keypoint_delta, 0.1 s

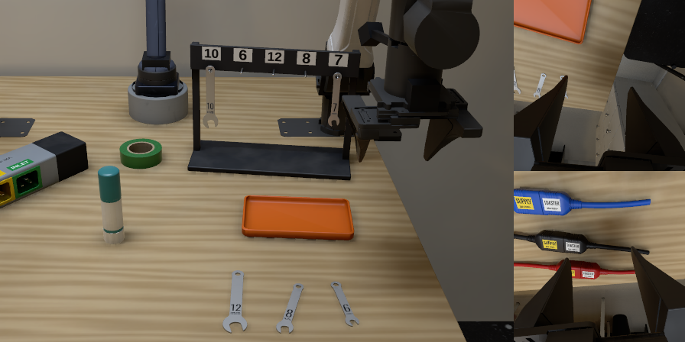R -428 362 681, -5 100 0, 99 5 10, 75. L 167 363 716, 2 100 -4, 100 -2 6, 75. Camera 492, 1 48 88, 100 -3 0

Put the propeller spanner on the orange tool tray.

L500500500483500499517500501
